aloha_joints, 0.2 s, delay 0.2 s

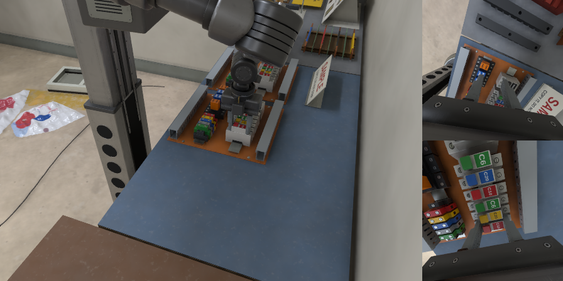R joints 77 6 -121 108 -63 -22 103, 360 -80 64, 0 0 -100, 100 -6 0, 44. L joints 92 80 -118 130 -69 -15 -126, 301 461 172, 0 -1 -100, 99 13 0, 39. Torso joints 918. Base. Camera 504 -872 712, -21 72 -66, 96 29 1
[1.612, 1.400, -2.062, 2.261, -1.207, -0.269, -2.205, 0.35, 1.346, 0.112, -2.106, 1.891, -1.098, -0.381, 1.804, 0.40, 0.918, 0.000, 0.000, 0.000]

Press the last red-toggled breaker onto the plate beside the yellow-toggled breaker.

[1.611, 1.400, -2.063, 2.261, -1.207, -0.269, -2.205, 0.35, 1.346, 0.112, -2.106, 1.891, -1.099, -0.381, 1.805, 0.51, 0.918, 0.000, 0.000, 0.000]
